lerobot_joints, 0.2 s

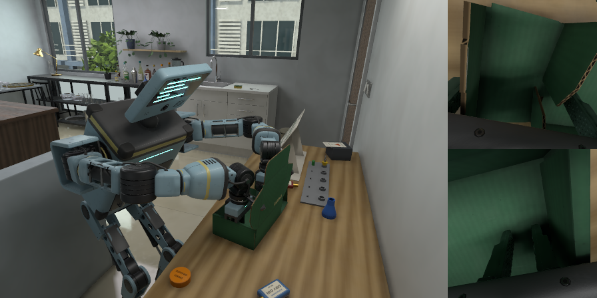R joints 132 7 -101 73 100 -83 60, 569 3 15, 1 0 -100, 9 -100 0, 25. L joints 130 44 -94 97 96 -86 57, 549 225 29, 1 -7 -100, 9 -99 7, 110. Torso joints 300. Base. Camera 992 -672 614, -55 76 -35, 80 59 2
{"right_j1.pos": 131.7, "right_j2.pos": 6.6, "right_j3.pos": -100.6, "right_j4.pos": 72.8, "right_j5.pos": 100.0, "right_j6.pos": -83.2, "right_j7.pos": 59.6, "right_grip.pos": 22, "left_j1.pos": 129.8, "left_j2.pos": 44.5, "left_j3.pos": -94.4, "left_j4.pos": 97.2, "left_j5.pos": 96.0, "left_j6.pos": -86.0, "left_j7.pos": 57.4, "left_grip.pos": 100, "t1.pos": 299.6, "forward.pos": 0.0, "left.pos": 0.0, "turn_left.pos": 0.0}

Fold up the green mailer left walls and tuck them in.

{"right_j1.pos": 130.6, "right_j2.pos": 6.3, "right_j3.pos": -101.3, "right_j4.pos": 72.4, "right_j5.pos": 99.5, "right_j6.pos": -82.4, "right_j7.pos": 59.5, "right_grip.pos": 22, "left_j1.pos": 130.5, "left_j2.pos": 44.7, "left_j3.pos": -91.6, "left_j4.pos": 97.0, "left_j5.pos": 98.9, "left_j6.pos": -85.8, "left_j7.pos": 57.2, "left_grip.pos": 100, "t1.pos": 299.2, "forward.pos": 0.0, "left.pos": 0.1, "turn_left.pos": 0.0}
